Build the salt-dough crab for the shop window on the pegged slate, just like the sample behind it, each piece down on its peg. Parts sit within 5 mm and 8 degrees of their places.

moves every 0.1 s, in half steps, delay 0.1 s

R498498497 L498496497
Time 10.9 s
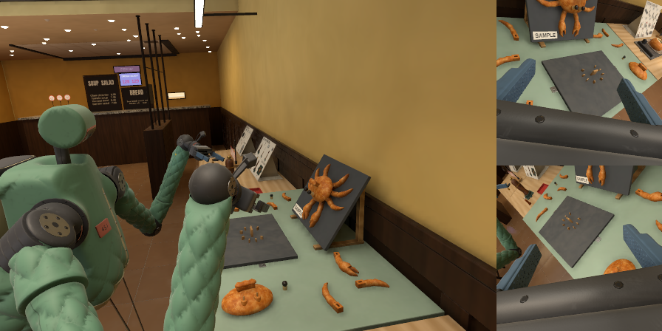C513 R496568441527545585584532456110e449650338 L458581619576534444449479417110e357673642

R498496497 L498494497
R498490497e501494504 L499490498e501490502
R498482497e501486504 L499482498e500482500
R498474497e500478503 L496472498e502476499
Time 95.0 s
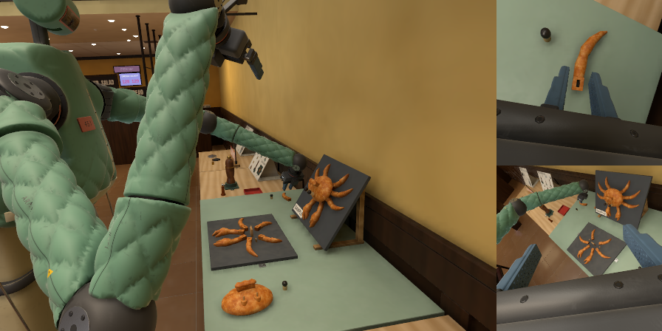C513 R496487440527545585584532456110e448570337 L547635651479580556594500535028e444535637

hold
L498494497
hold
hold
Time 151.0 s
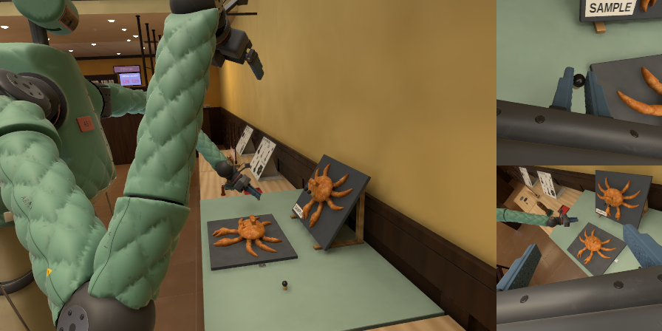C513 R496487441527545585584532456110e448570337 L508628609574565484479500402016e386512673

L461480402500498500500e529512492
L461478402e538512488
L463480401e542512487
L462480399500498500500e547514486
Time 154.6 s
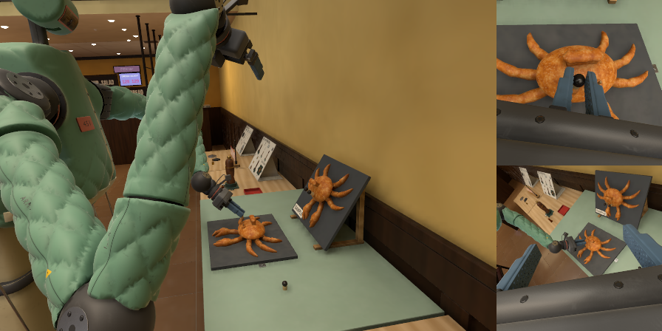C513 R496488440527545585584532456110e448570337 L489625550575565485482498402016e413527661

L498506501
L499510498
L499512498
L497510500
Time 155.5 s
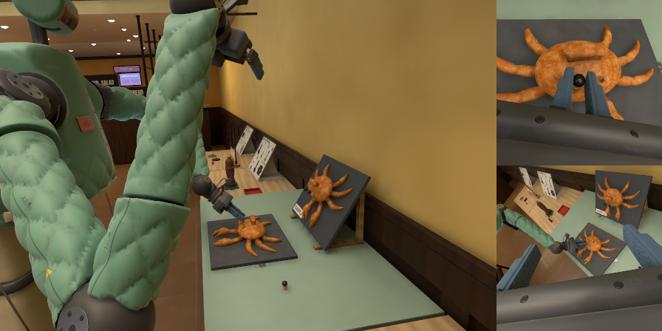C513 R496488440527545585584532456110e448570337 L489629550575565485482498402016e413529660

L497498500500500500508
hold
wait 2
L498494501
L497484500
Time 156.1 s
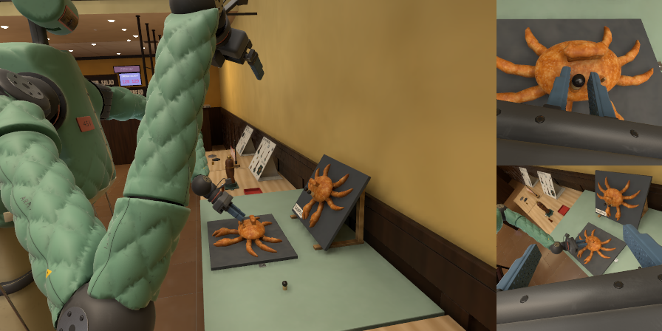C513 R496488440527545585584532456110e448570337 L489629550575565485482498402024e413529660

L499470496500502500500
L504456478500504500500
L513452456500508500500
L521472426500514500500e570492464
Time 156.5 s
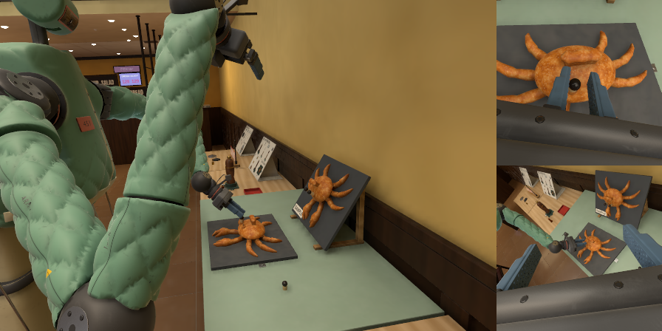C513 R496488441527545585584532456110e448570337 L489624548575565484480498402024e414526661

L527494404500518500500e593504445
L532508393503522500500
L530514392503524500500
L528516396500524500500
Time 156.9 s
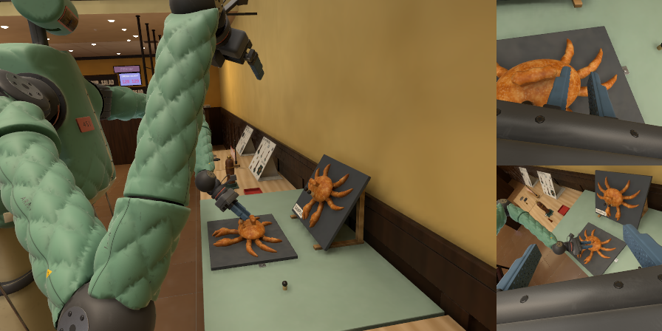C513 R496488440527545585584532456110e449570337 L495622529572565475468499405024e430527651

L527516397500526500500
L525514398500526500500
L527514394500528500500e584498415
L530516397501526502500
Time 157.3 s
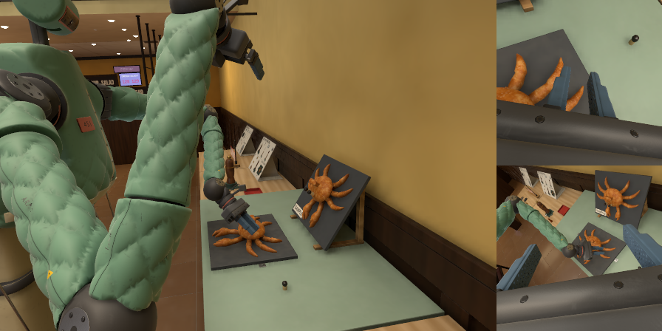C513 R496488440527545585584532456110e448570337 L502626506566565462451499413024e447530636

L531516399503526500500
L528518399500524500500
L529514400500522500500
L522512415500516500500
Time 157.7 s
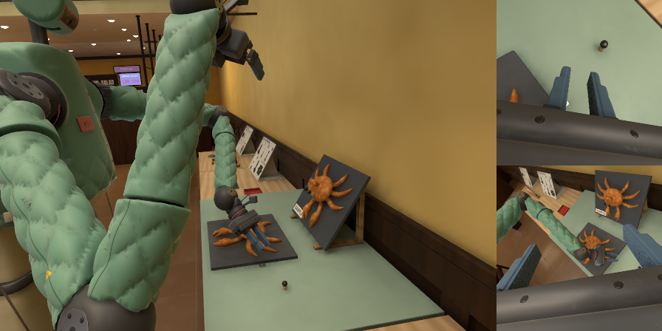C513 R496488440527545585584532456110e448570337 L509630484557566451435500424024e462529618

L516508434500512500500
L508506457500508500500
L507500475
L500498490
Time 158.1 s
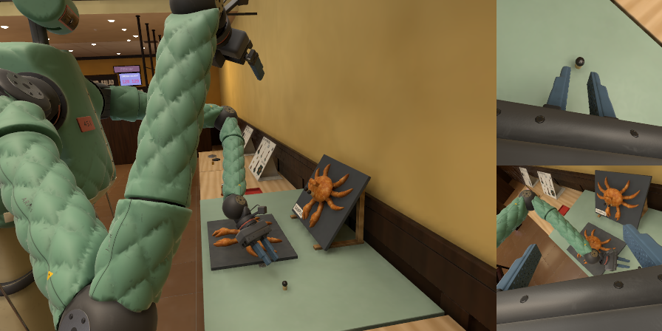C513 R496488440527545585584532456110e448569337 L513633468552566446428500430024e471529605

hold
hold
hold
hold
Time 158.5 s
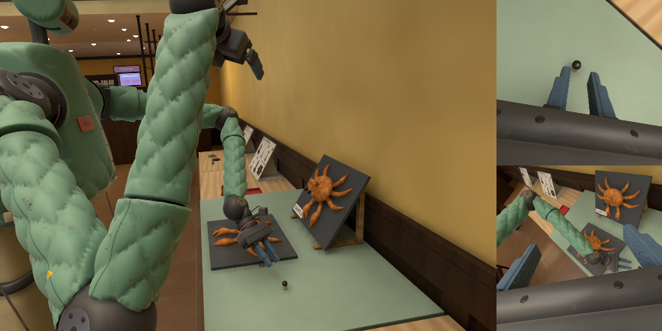C513 R496488440527545585584532456110e448569337 L514633467552566446428500431024e472529603

L497498502
L498498504
L498498504
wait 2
L509502491500500500503
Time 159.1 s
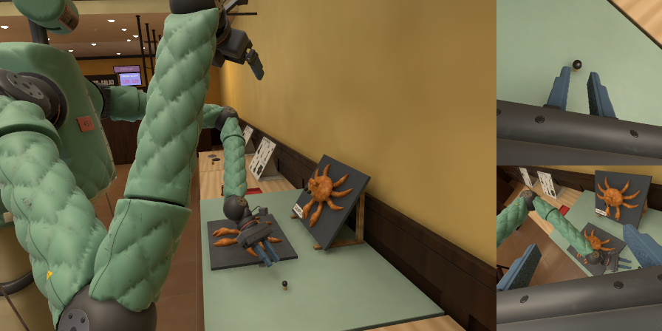C513 R496488440527545585584532456110e448569337 L514633467552566446428500431024e471530603

L519510479
L530524466
L538538460
L527544473
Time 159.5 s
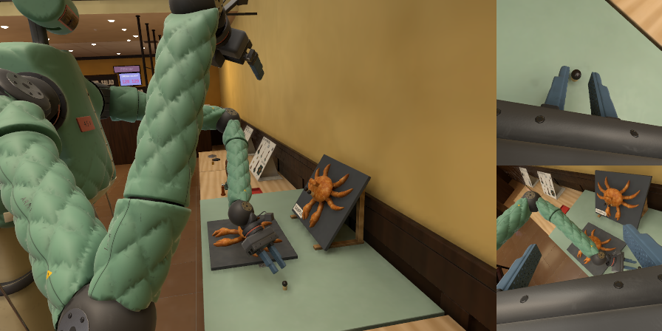C513 R496488440527545585584532456110e448569337 L519637462552566446428500431027e474531598

L509544489
L500534500499500498500
L497520502
L498506504
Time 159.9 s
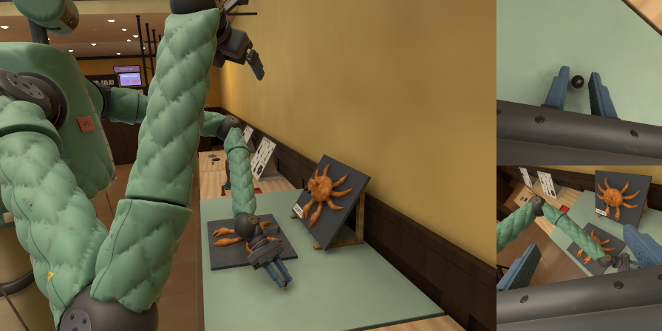C513 R496488440527545585584532456110e449569337 L522646459552566446428500431027e474539592

hold
hold
hold
hold
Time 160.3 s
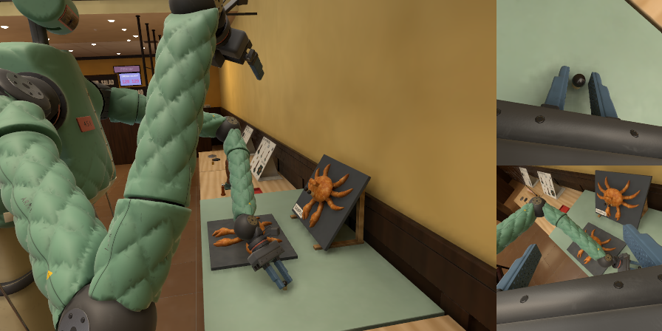C513 R496488440527545585584532456110e448569337 L522647459552566446428500431027e474540592

L497498502500500500497
hold
hold
hold
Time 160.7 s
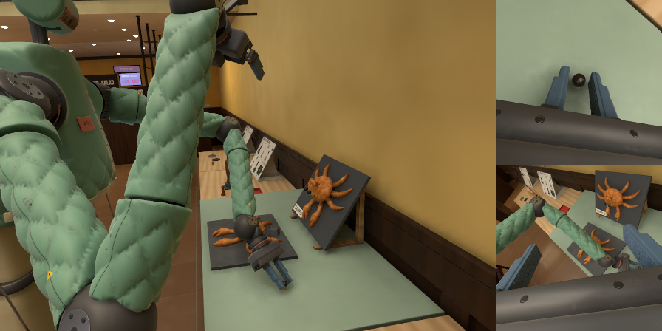C513 R496488440527545585584532456110e448569337 L522647459552566446428500431024e474540592

L498496501500500500497
hold
L497496502500500500497
L497498502
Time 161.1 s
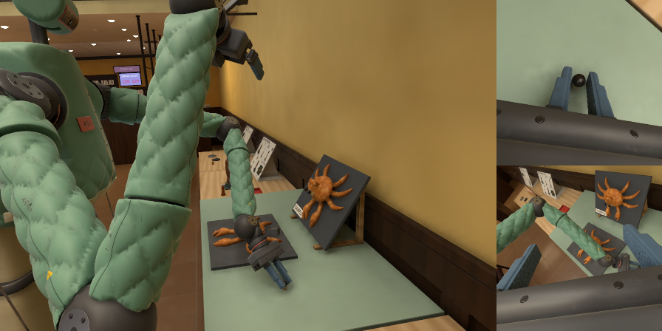C513 R496488440527545585584532456110e448569337 L522647459552566446428500431021e474540592

L498498501500500500497
hold
L498498501500500500497
hold
L497490502
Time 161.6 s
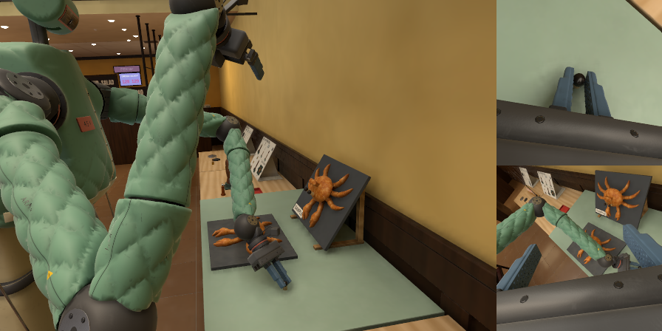C513 R496488440527545585584532456110e448569337 L522647459552566446428500431016e474540592

L497476502
L492460513499496498500
L485450533499488498500
L473450559500480500500
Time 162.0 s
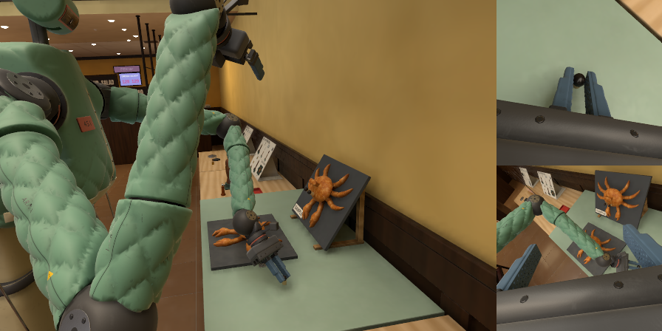C513 R496488440527545585584532456110e448569337 L521641461553566447430500429016e474537594

L464460583500472500500
L459470596500466500500
L459476594500462500500
L461476590500460500500
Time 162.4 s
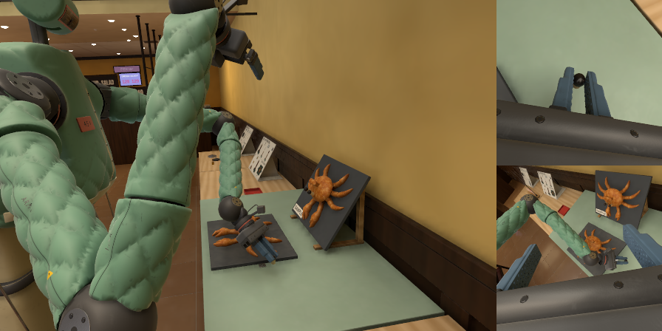C513 R496488440527545585584532456110e449569337 L514633478563566460446500416016e467536608

L462478587500460500500
L463478586502462499500
L463478586502462499500
L463478586500462500500e466506539
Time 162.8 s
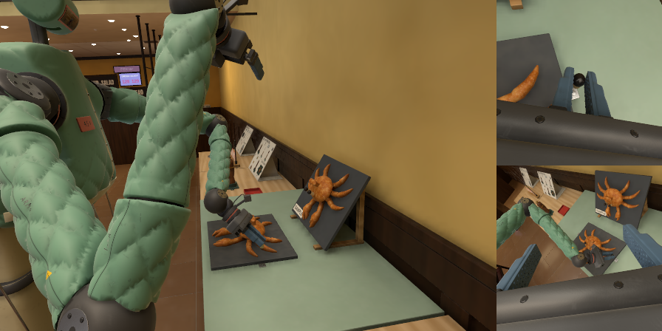C513 R496488440527545585584532456110e448570337 L506629497572566479472500404016e457539621

L462478587500462500500
L461476592500462497500
L460476598500462497500
L461480592500468500500
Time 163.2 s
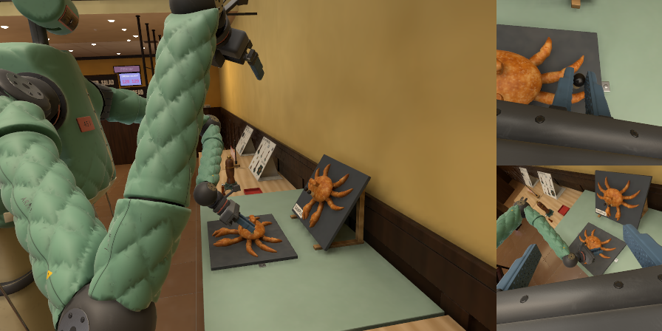C513 R496488440527545585584532456110e448570337 L498624516575566500500500400016e448541631

L467488573500476500500e466494535
L477498551500484500500
L489510525
L497512510
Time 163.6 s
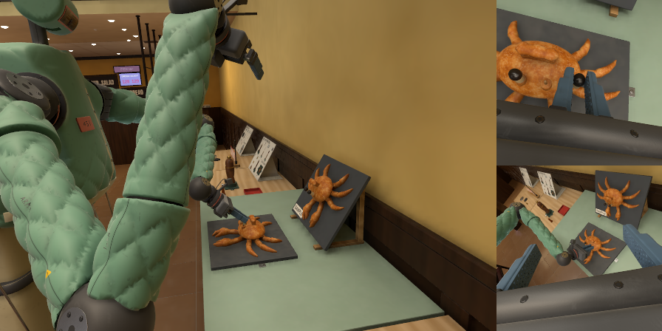C513 R496488440527545585584532456110e448570337 L492623530574566511516500401016e440540639

L500506503
hold
hold
hold
hold
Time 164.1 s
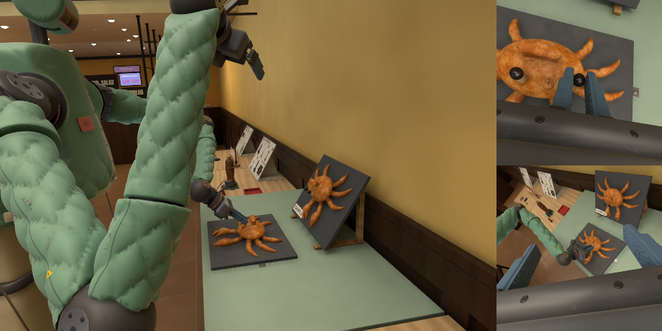C513 R496488440527545585584532456110e448570337 L492624530574566512516500401016e439541640

L493496517
L490496534
L490496547
L490496547
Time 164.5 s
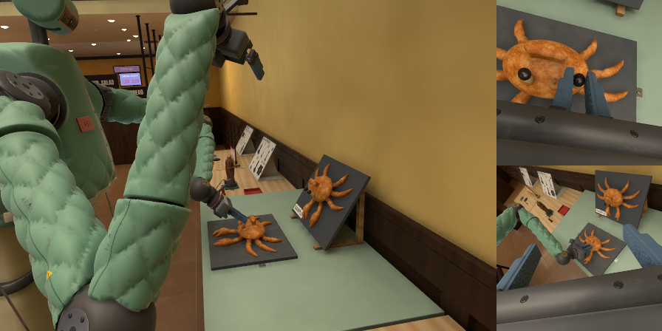C513 R496488440527545585584532456110e448570337 L491624533574566512516500401016e436540642

L493500532
L496506515
hold
hold
